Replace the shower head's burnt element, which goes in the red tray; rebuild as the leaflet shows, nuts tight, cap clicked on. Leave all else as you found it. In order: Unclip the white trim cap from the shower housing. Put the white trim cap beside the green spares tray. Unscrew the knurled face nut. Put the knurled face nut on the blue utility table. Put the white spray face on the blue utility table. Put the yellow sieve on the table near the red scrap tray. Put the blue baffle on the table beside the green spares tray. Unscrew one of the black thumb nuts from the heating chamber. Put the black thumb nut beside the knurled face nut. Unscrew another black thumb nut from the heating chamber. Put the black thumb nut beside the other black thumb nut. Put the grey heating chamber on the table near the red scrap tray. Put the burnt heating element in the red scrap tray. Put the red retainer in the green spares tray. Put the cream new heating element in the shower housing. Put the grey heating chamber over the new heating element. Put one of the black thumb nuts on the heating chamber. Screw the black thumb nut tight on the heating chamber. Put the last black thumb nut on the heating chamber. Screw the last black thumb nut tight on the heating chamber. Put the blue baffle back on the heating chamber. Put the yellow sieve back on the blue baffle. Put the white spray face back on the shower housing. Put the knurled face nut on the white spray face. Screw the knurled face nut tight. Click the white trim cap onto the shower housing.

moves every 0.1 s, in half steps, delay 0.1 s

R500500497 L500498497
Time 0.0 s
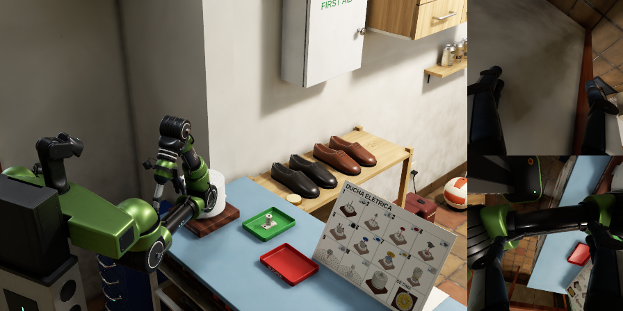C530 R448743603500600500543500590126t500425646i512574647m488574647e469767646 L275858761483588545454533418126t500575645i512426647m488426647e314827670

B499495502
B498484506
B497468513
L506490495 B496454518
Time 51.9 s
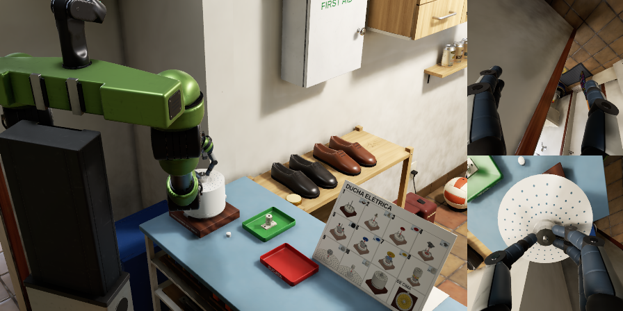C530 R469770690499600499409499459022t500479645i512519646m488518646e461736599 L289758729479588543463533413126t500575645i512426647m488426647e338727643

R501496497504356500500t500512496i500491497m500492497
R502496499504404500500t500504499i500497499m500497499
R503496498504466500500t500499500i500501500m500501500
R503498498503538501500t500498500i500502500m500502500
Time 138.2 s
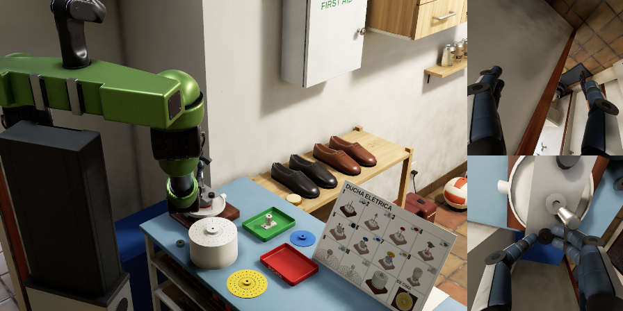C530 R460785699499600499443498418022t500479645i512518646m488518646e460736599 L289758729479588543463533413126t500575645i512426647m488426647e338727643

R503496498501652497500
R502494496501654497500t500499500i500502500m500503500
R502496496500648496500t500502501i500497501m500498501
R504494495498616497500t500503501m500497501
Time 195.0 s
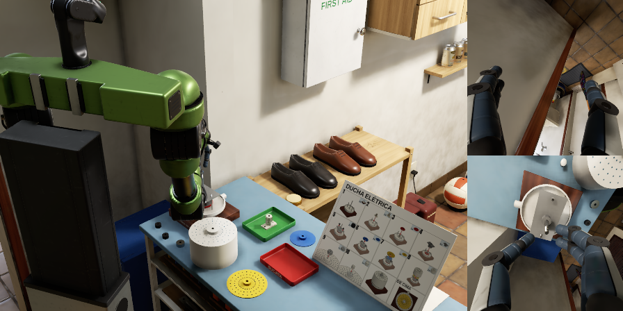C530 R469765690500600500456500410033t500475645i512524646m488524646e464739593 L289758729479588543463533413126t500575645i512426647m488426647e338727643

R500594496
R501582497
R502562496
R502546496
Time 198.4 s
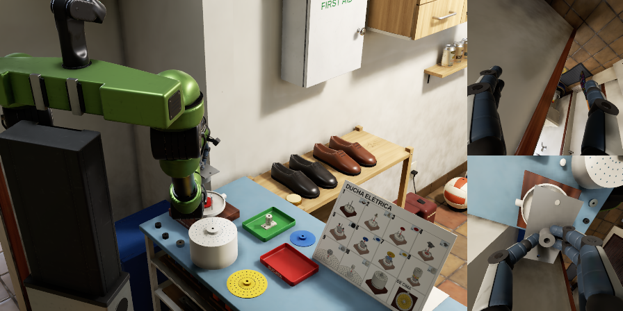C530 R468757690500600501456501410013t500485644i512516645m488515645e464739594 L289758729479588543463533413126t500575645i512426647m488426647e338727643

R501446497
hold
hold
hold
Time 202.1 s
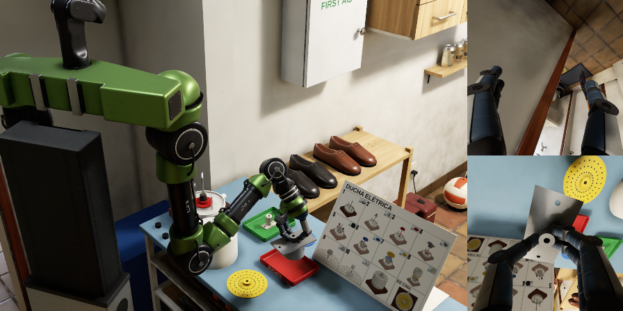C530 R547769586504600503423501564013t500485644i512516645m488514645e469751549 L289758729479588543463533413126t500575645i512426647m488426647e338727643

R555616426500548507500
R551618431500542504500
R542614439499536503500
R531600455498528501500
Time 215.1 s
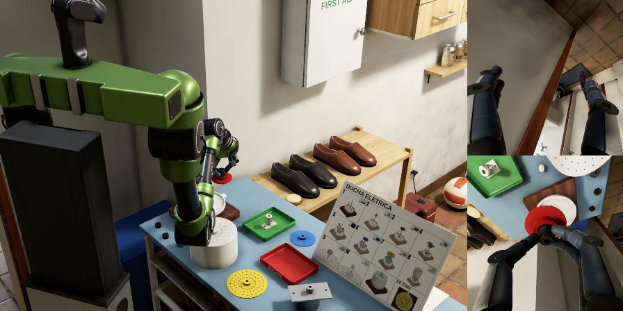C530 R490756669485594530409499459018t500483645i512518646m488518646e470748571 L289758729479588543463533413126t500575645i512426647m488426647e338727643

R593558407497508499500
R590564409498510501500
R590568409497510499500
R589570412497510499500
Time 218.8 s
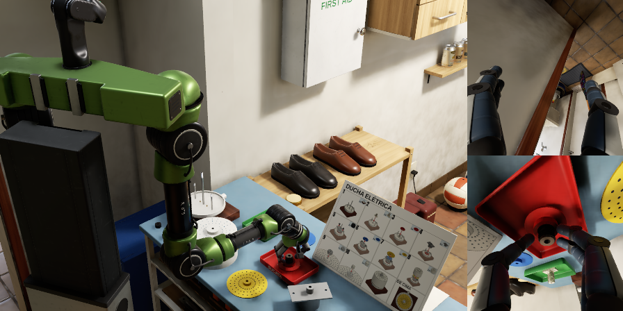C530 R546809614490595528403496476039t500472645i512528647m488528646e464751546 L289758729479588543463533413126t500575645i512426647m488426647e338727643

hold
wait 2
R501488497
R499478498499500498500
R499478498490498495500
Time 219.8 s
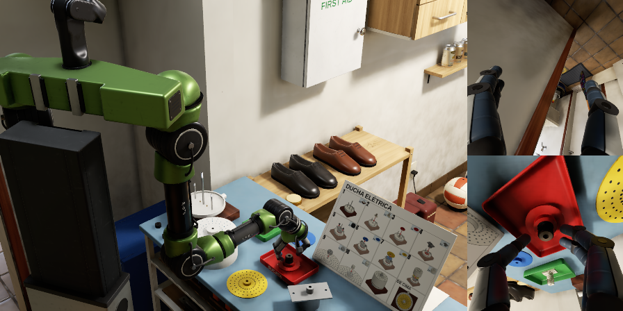C530 R546806614493598520403498475046t500468645i512531647m488530646e464751546 L289758729479588543463533413126t500575645i512426647m488426647e338727643

R498498501467500488500
R500498500476500491500
hold
hold
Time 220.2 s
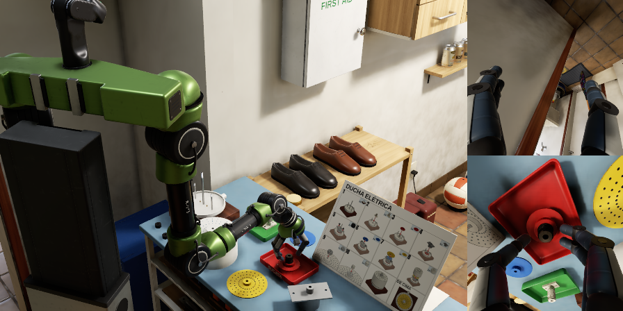C530 R546806614499600502403500476046t500468645i512531647m488530646e467751549 L289758729479588543463533413126t500575645i512426647m488426647e338727643

hold
hold
R500512500
R500524500
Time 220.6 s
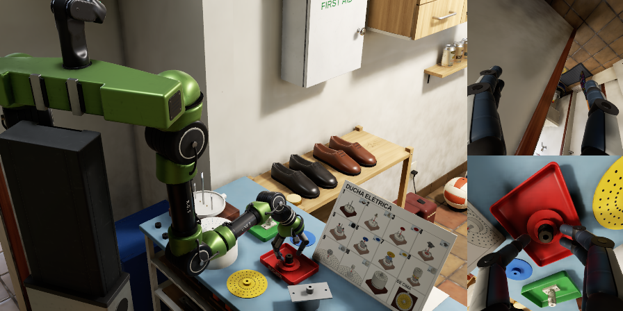C530 R546806614500600500403500476046t500468645i512531647m488530646e468751549 L289758729479588543463533413126t500575645i512426647m488426647e338727643

R500530500
R500528500
R502522499
R502516499
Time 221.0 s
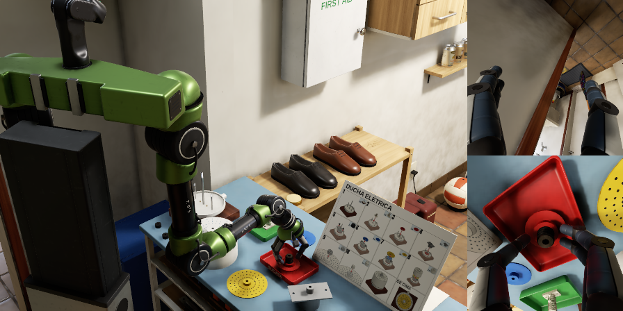C530 R546810615500600500403500476046t500468645i512531647m488530646e468751549 L289758729479588543463533413126t500575645i512426647m488426647e338727643

R501512497
R501510497
hold
hold
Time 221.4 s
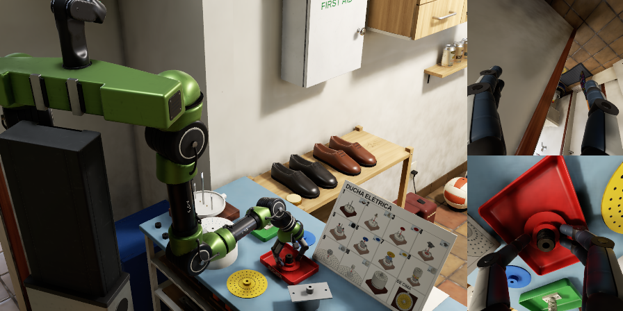C530 R546812615500600500403500476046t500468645i512531647m488530646e468751549 L289758729479588543463533413126t500575645i512426647m488426647e338727643

hold
Rt500504500i500495500m500496500
hold
Rt500505500i500495500m500495500
Rt500505500i500494500m500496500
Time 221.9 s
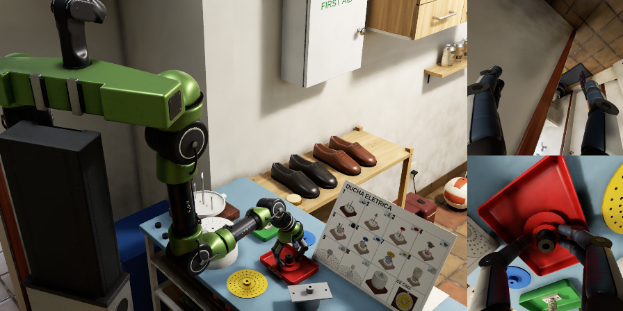C530 R546813615500600500403500476040t500471645i512528647m488528646e468751549 L289758729479588543463533413126t500575645i512426647m488426647e338727643

Rt500499500i500494500m500501500
Rt500502499i500497499m500498499
Rt500508498i500495498m500494499
Rt500513496i500493497m500491498
Rt500510498i500494498m500494499
R501498497i500493498m500493499
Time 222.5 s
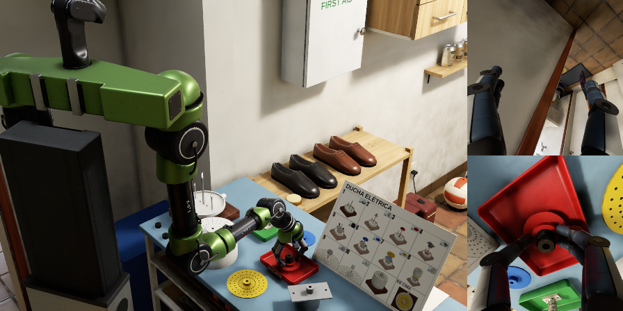C530 R546813615500600500403500476036t500473645i512526647m488526646e468751549 L289758729479588543463533413126t500575645i512426647m488426647e338727643

R501496497i500492498
Rt500509498
R501496497
R501496497m500492498
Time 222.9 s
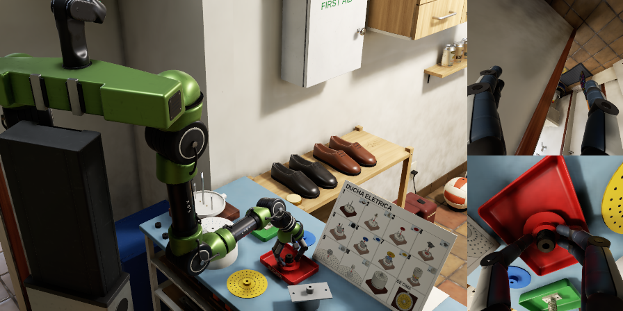C530 R546812614500600500403500476036t500473645i512526646m488526647e468751549 L289758729479588543463533413126t500575645i512426647m488426647e338727643

R502494499t500510498
R502492499i500491498
R502486499t500510497
R499470498m500491498
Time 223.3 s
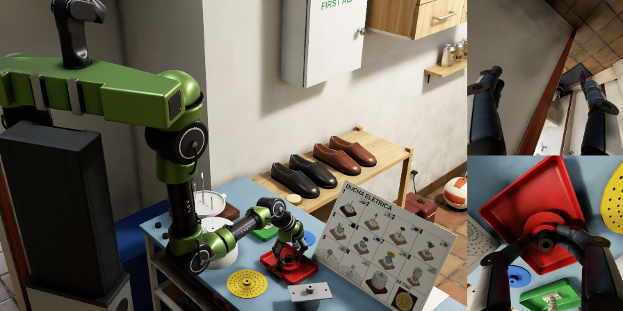C530 R546812614500600500403500476036t500473645i512526646m488526647e468751549 L289758729479588543463533413126t500575645i512426647m488426647e338727643

R499454498t500511497
R499438498
R501432497
R501446497500498500500i500490497m500490497
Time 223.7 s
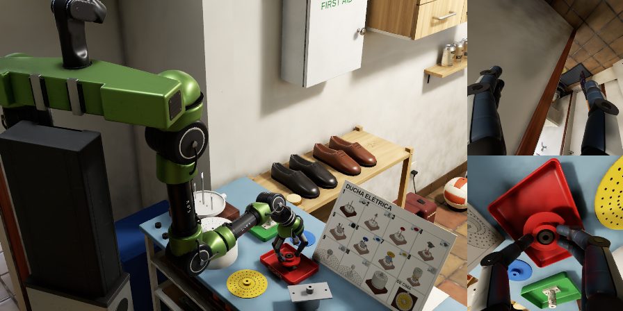C530 R546806615500600500403500476035t500474645i512526646m488526647e468751549 L289758729479588543463533413126t500575645i512426647m488426647e338727643

Rt500511497
Rt500512497
Ri500490498
hold
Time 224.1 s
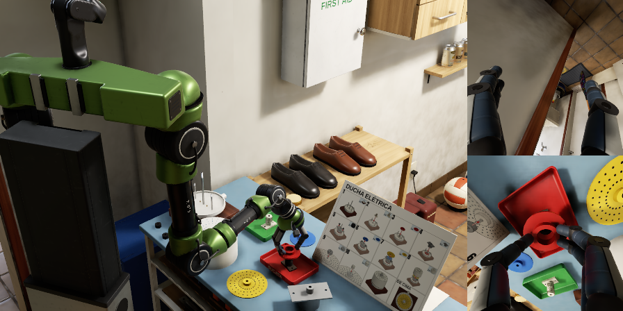C530 R546799614500600500403500475035t500474645i512526646m488526646e468751549 L289758729479588543463533413126t500575645i512426647m488426647e338727643

hold
R503498517500504500500
R505498542500510500500
R508496577501520502500
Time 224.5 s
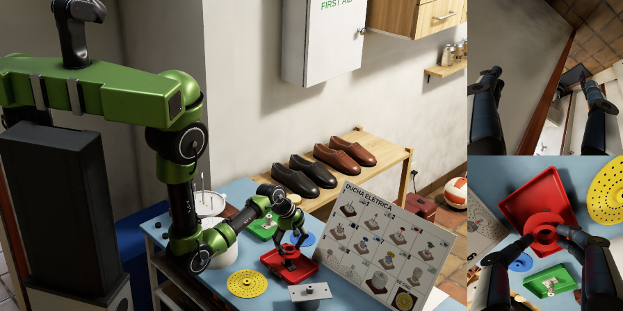C530 R546799615500600500403500475035t500474645i512526647m488526646e468751550 L289758729479588543463533413126t500575645i512426647m488426647e338727643

R508498605501530502500
R511496625501538502500
R512496634501546502500
R510494635503550501500
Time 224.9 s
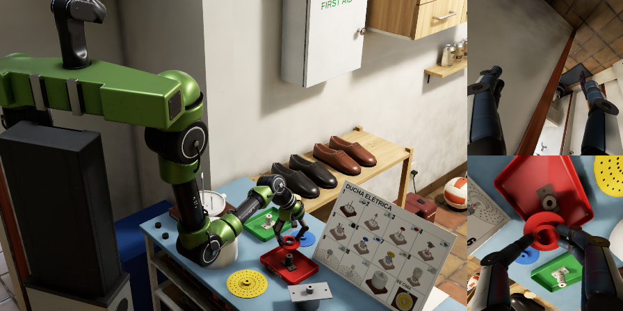C530 R547799629499600500401499488035t500474645i512526647m488526646e476750560 L289758729479588543463533413126t500575645i512426647m488426647e338727643

R510494635503552501500
R509494633503552501500
R510494635503552501500
R511494632503548501500
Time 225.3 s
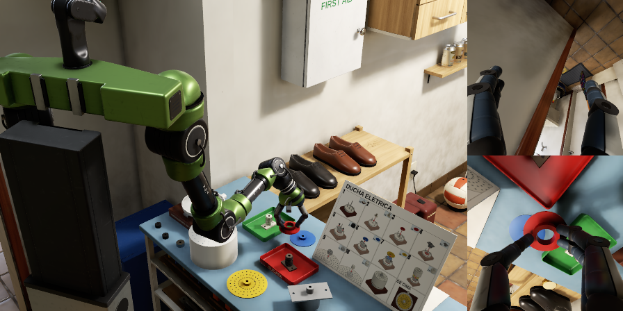C530 R549799651499600501401498516035t500474645i512526647m488526646e486744579 L289758729478588543463533413126t500575645i512426647m488426647e338727643

R512494626503542501500
R510494607503532501500
R506494583503522501500
R503494550
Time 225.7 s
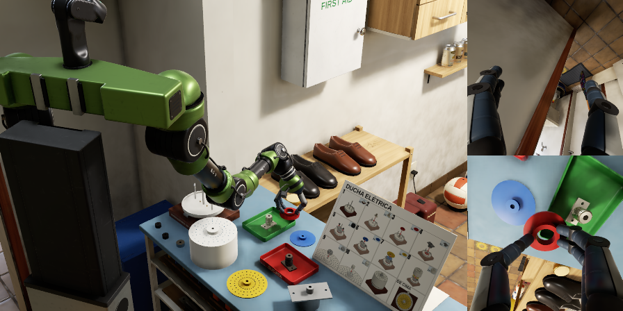C530 R551798671499600503408498539035t500474645i512526647m488526646e495730601 L289758729478588543463533413126t500575645i512426647m488426647e338727643

hold
R501496506500502500500
hold
hold
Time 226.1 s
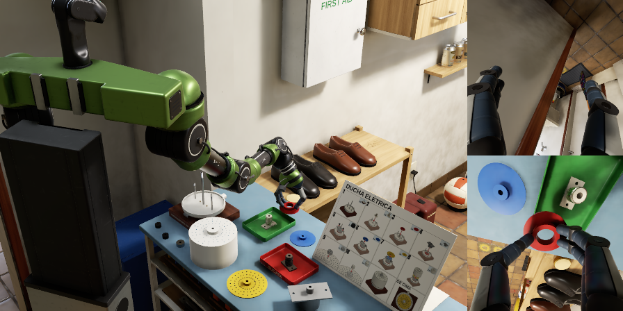C530 R551798678499600503410497543035t500474645i512526647m488526646e497722608 L289758729479588543463533413126t500575645i512426647m488426647e338727643

hold
hold
R475500490
R449500482
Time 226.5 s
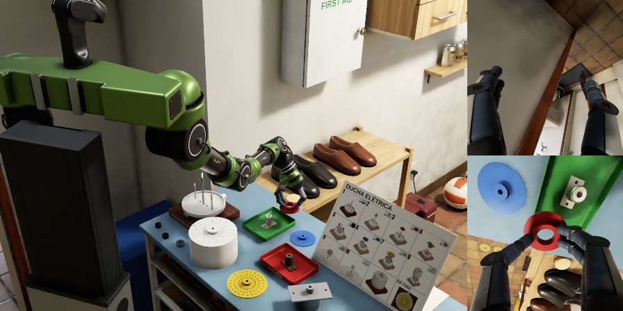C530 R551798678499600503410498544035t500474645i512526647m488526646e498721609 L289758729479588543463533413126t500575645i512426647m488426647e338727643

R425504473
R417502471
R425504473498500501500
R440502478
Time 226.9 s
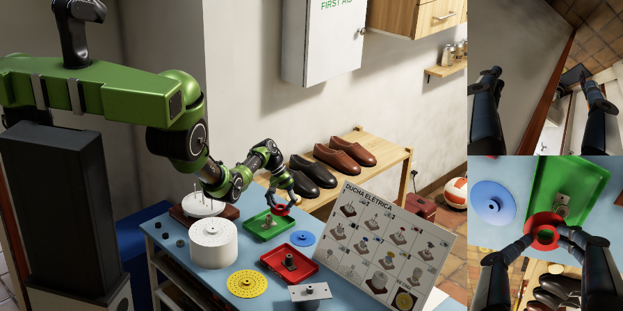C530 R540798675499600503410498544035t500474645i512526647m488526646e491729603 L289758729479588543463533413126t500575645i512426647m488426647e338727643

R457502484
R469502488
R479502492
R484500493
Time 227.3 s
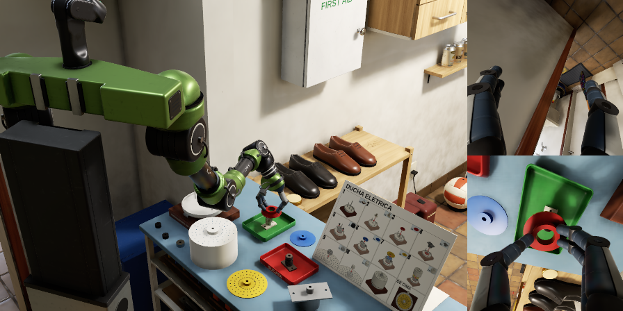C530 R533799673499600502410498544035t500474645i512526647m488526646e487733599 L289758729479588543463533413126t500575645i512426647m488426647e338727643

R490502495
R495504496
R500510496
R501514497
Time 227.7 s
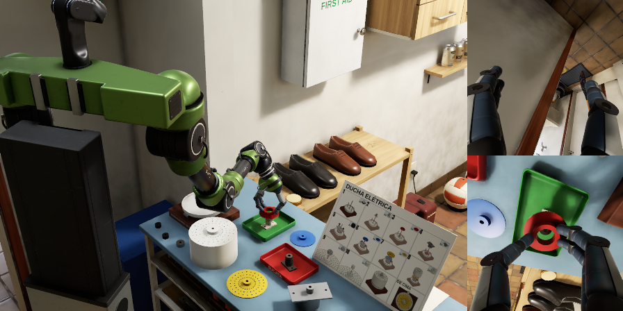C530 R532800672498600502410498544035t500474645i512526647m488526646e486734598 L289758729479588543463533413126t500575645i512426647m488426647e338727643

R501518497
R501518497
R501512497
R501506497
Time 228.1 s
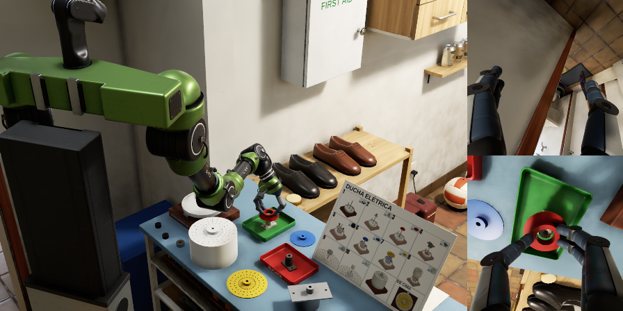C530 R532802672498600502410498544035t500474645i512526647m488526646e486734598 L289758729479588543463533413126t500575645i512426647m488426647e338727643

hold
hold
hold
R501512497
R501526497
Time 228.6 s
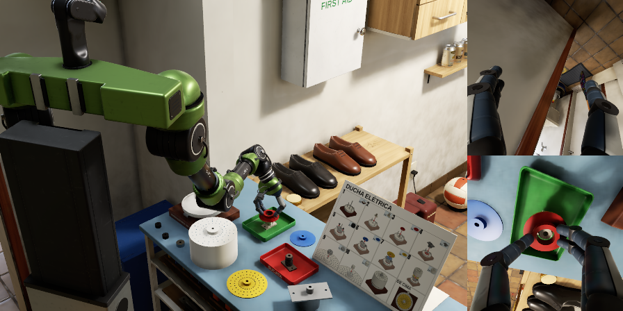C530 R531803672498600502410498544035t500474645i512526647m488526646e486734598 L289758729479588543463533413126t500575645i512426647m488426647e338727643

R501536497
R502538499
R501534497
R502528496
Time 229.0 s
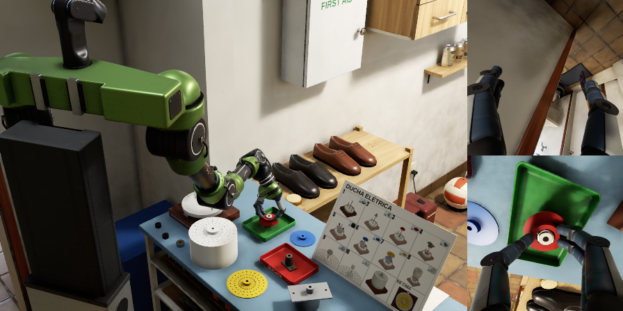C530 R532808673498600502410498544035t500474645i512526647m488526646e486733600 L289758729479588543463533413126t500575645i512426647m488426647e338727643

R502522496
R502514496
R501508497
hold
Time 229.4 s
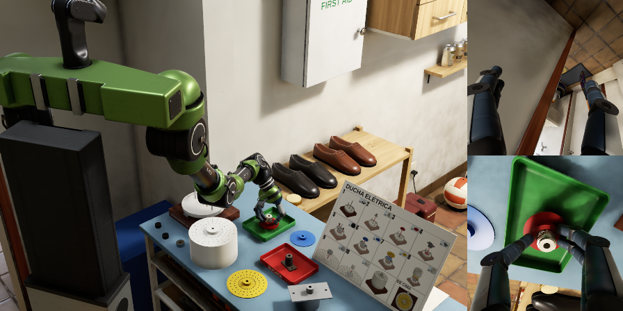C530 R532812672498600502410498544035t500474645i512526647m488526646e487732601 L289758729479588543463533413126t500575645i512426647m488426647e338727643

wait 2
Rt500509498i500492498m500492498
Rt500503499i500497499m500497499
Rt500499500i500501500m500501500
Rt500498500i500502500m500502500
Rt500497500i500503500m500503500
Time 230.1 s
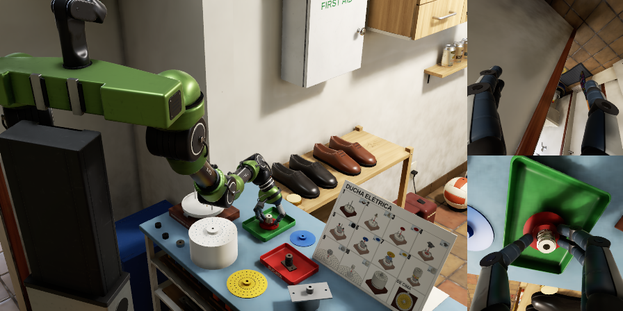C530 R532812672498600502410498544038t500472645i512527647m488527646e487732601 L289758729479588543463533413126t500575645i512426647m488426647e338727643

Rt500497500i500503500m500503500
hold
Ri500503500m500502500
R501496497i500502500
R501488497
R500478496t500503500i500495500m500496500
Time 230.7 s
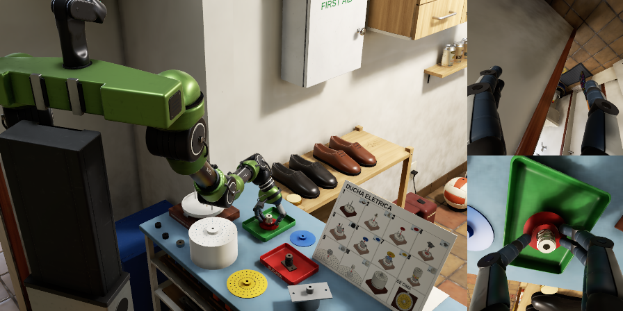C530 R532812672498600502410498544045t500469645i512531647m488530646e487732601 L289758729479588543463533413126t500575645i512426647m488426647e338727643

R500474496507510493500t500502500i500497500m500498500
R499478494514522489500t500506499i500494499m500495499
R498482492520532483500t500501500i500499500m500499500
R498486492523536481500t500505499i500495499m500495499
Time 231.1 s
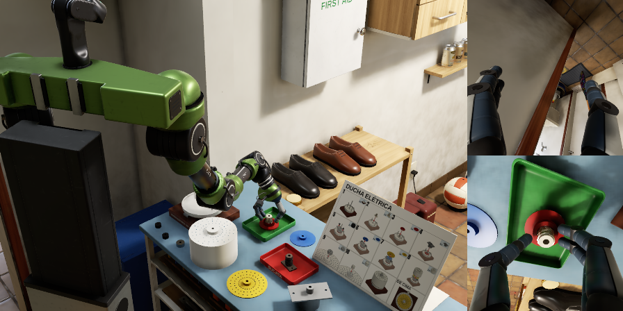C530 R532809672501600505412499547039t500471645i512528647m488528646e485734598 L289758729479588543463533413126t500575645i512426647m488426647e338727643

R499486494523538481500t500500501i500499500m500499501
R499486494524538478500t500503500i500497500m500497500
R499486494524538478500t500499501i500501501m500501501
R499488494522536479500
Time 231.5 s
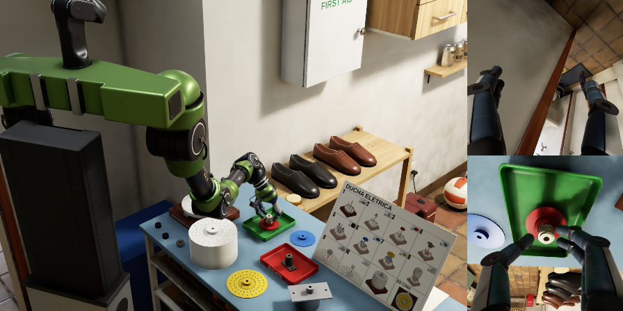C530 R531807672514598516423500564034t500474645i512525646m488525646e482738593 L289758729479588543463533413126t500575645i512426647m488426647e338727643

R500492496517528485500
R500494496i500501500
hold
R501498497
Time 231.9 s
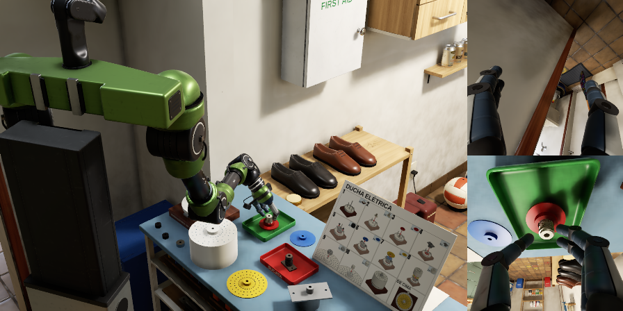C530 R531805672526594522434500575035t500474645i512525647m488526647e480740591 L289758729479588543463533413126t500575645i512426647m488426647e338727643

hold
hold
R501504497501500502500
R499510498
R499514498499498503500
